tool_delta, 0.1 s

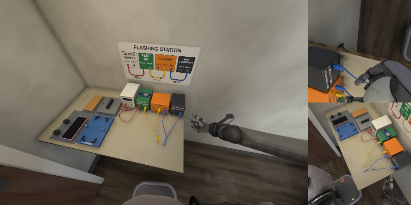R 215 487 317, -60 5 80, -2 100 -7, 14, tips 13 21 104, 12 58 106, 5 36 62, -8 34 55. Base. Camera 622, 0 74 67, 100 0 0

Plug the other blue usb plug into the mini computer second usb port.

R492477490500499500500t499500500i500500499m500500500r500500500 B500500500
